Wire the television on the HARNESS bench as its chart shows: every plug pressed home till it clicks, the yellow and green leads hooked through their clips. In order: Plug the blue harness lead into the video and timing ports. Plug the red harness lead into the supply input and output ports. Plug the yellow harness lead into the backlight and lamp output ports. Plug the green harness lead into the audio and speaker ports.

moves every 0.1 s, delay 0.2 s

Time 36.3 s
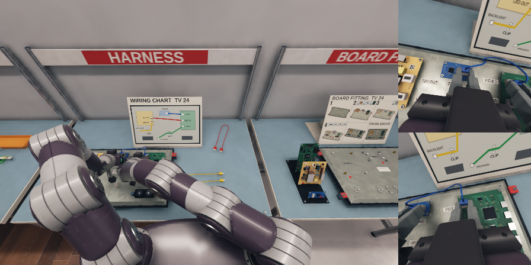C549 R428684374499567574600500502016e476603303 L396684375500571570600499500017e412578314

R501492498
R502488498
R502490497499501500500
R501492498498501500500
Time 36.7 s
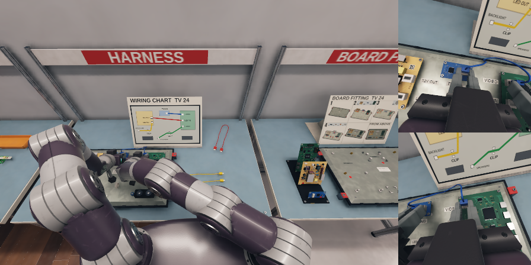C549 R428682373499567574600500502016e476601303 L397684375500571570600499500017e412578313

R501495498
hold
hold
hold
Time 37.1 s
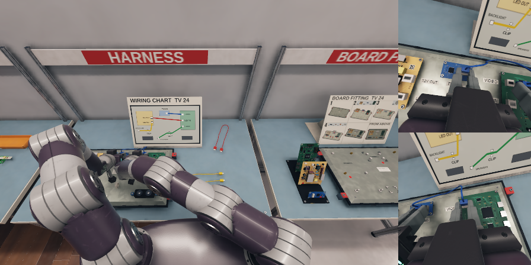C549 R428679373499569573600500501016e477598302 L397684375500571570600499500017e412578314

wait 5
R500500500
hold
hold
hold
R501502500
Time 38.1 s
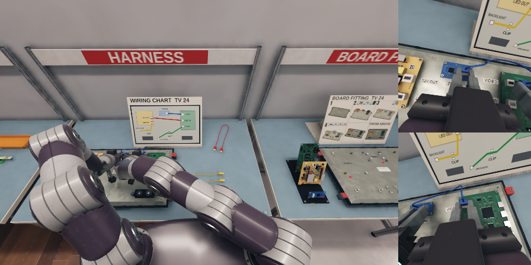C549 R428680373499569573600500501016e477599302 L397684375500571570600499500017e412578314

R501505501
R500507502
R500506502
R500504501
R501503500
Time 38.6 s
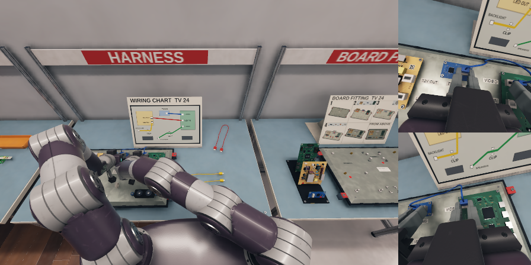C549 R428682373499569573600500501016e477601303 L397684375500571570600499500017e412578313

R501502500500498500500
R500503501
R500503500500501500500
R501503499500504500500 L502503498
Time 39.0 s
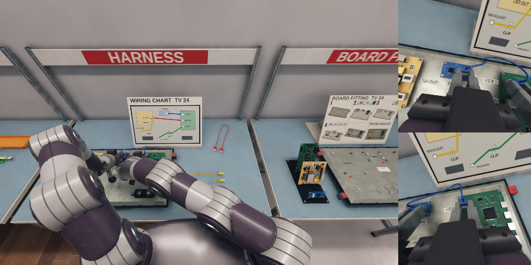C549 R428683374499569573600500502016e477602303 L397684375500571570600499500017e412578314

R502503499500501500500
R504504500499496500500
R504504500499498500500
R503505501499503500500
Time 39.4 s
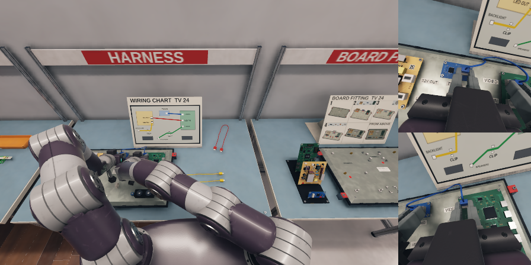C549 R428683374500568573600499500016e476604303 L396684375500571570600499500017e412578314

R502505500
R502506500499500500500
hold
R502506500499499499500
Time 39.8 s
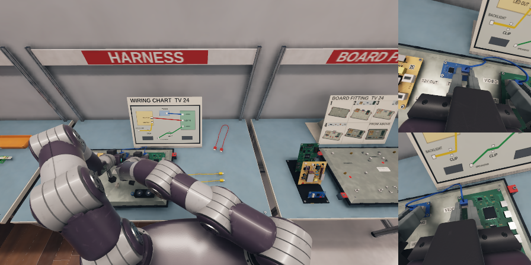C549 R428684374500568573600500500016e476604303 L397684375500571570600499500017e412578314

hold
hold
R502503500
R502501500
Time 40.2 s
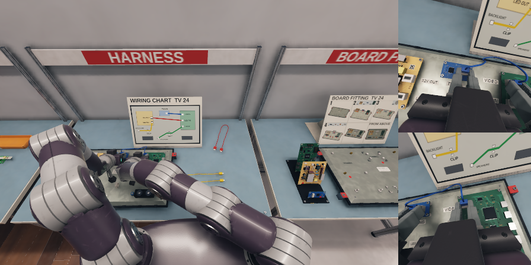C549 R428684374500568574600499501016e476604303 L396684375500571570600499500017e412578314

R502501500499502500500
R503501500
R503501500500499500500
R503501499500496500500
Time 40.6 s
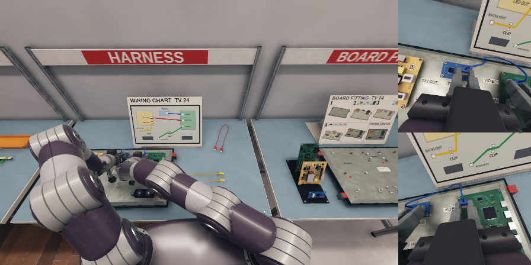C549 R428684374501568573600499500016e476604303 L397684375500571570600499500017e412578314

R502502499500499500500
R500502499499504500500
R501503500499502500500
R501503500500497500500
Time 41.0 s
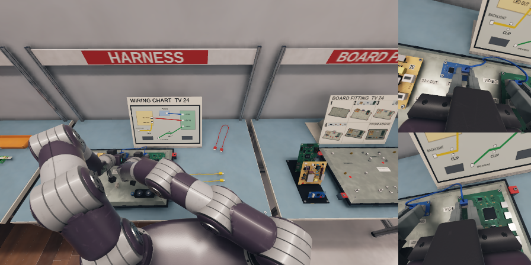C549 R428684374499568573600500501016e477603303 L397684375500571570600499500017e412578314

R502504500
R503505499499500500500
hold
hold
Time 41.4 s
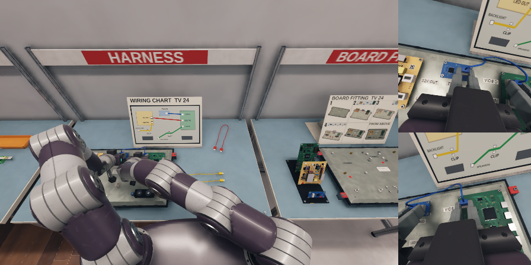C549 R428684374498568574600500502016e476603303 L396684375500571570600500501017e412579314

R502503499
R501501500498501499500
R500500500498503499500
R500500500499503500500
R500501500501498501500
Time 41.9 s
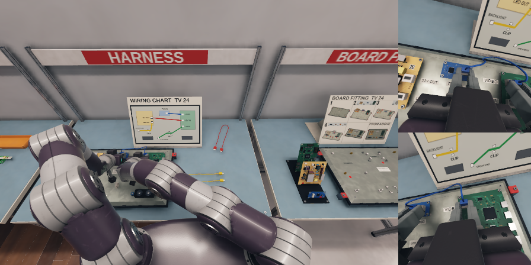C549 R428684374500568573600499501016e476604303 L396684375500571570600499500017e412578314

R501501499500495501500
R502502499499499500500
R503502499499504500500
R503503499500502500500
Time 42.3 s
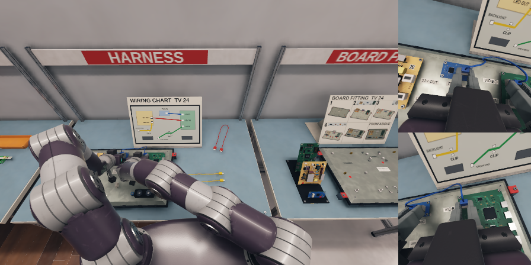C549 R428684374498568573600500503016e476603303 L396684375500571570600500501017e412578314

R503503500500497500500
R503504500
R502505499499500499500
R502505499499502499500
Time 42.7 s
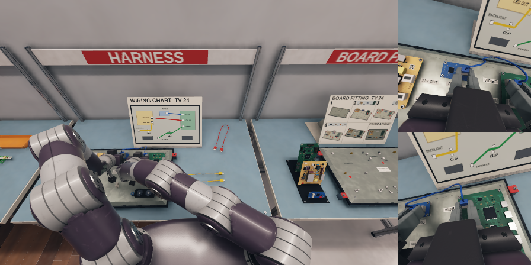C549 R428684374499568574600500502016e476603303 L397684375500571570600499500017e412578314

hold
hold
R502501499499500500500
R501496499500500500500
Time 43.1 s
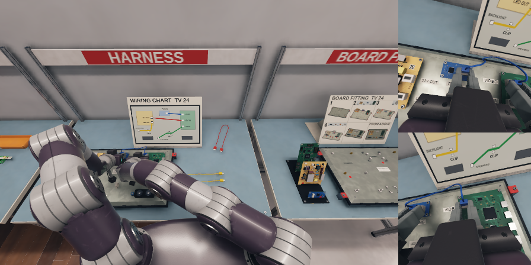C549 R428684374500568574600499501016e476604303 L396684375500571570600499500017e412578314

R501492499
R501489498500501500500
R501490497499501500500
R501492497
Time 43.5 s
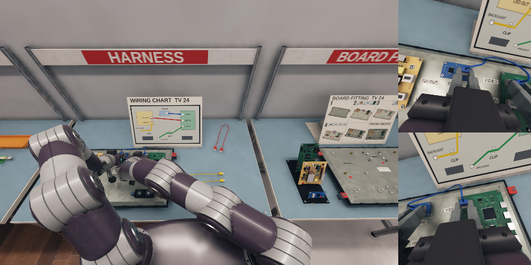C549 R428682374500568574600499501016e476602303 L397684375500571570600499500017e412578313

R500495498499500500500
hold
R501499499
hold
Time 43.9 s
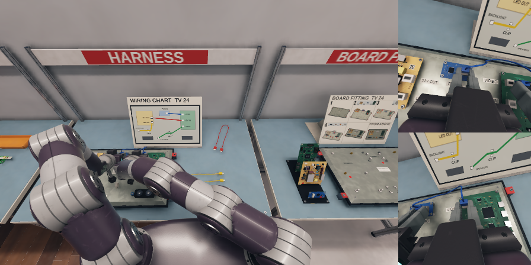C549 R428680373500569573600499501016e477600302 L397684375500571570600499500017e412578314

hold
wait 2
R501502500501500500500
R501505500502499500500
R502506500503499501500
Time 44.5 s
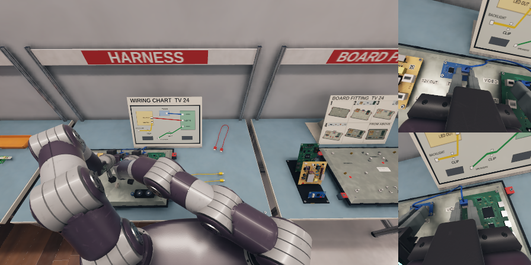C549 R428680373500569573600499500016e477599302 L397684375500571570600499500017e412578313

R502506500503499501500
R501504500
R500503500
R500502501500499500500
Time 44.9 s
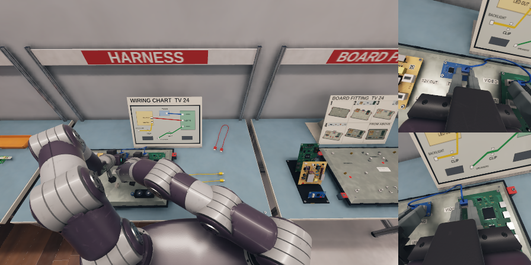C549 R428683373499566575600500502016e476601302 L397684375500571570600499500017e412578313

R501503500500498500500
R501502499500501500500
R502502498500504500500
R503502499500501500500
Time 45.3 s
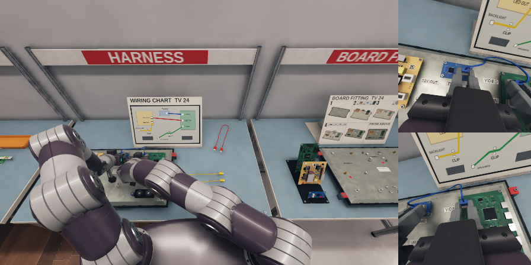C549 R428683374498566575600500503016e476603303 L397684375500571570600499500017e412578314

R504503499500496500500
R504503499499499500500
R504504500499503499500
R503505499
